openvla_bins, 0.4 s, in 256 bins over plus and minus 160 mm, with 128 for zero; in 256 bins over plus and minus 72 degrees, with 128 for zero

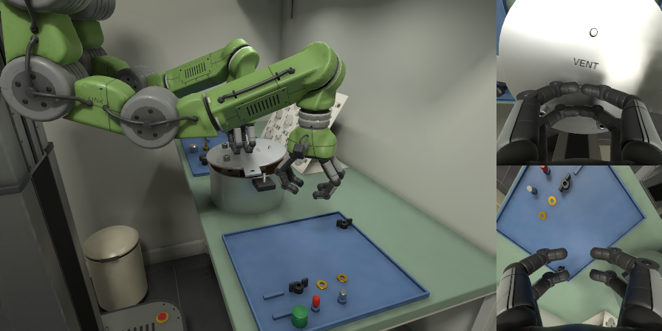R 127 58 648, 0 91 41, -90 -18 40, 30, tips 18 -23 131, 18 23 130, -18 23 131, -18 -23 130. L -22 -38 865, -1 90 44, 29 42 -86, 2, tips 16 10 131, 18 -8 131, -18 -5 128, -18 5 129. Base. Camera 465, -1 -91 -41

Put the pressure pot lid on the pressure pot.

128 128 128 128 128 128 60 128 128 128 128 128 128 128 128 128 128 128 128 129 134 131 128 128 128 0 128 128 129 128 128 129 128 128 128 128 128 128 128 128 128
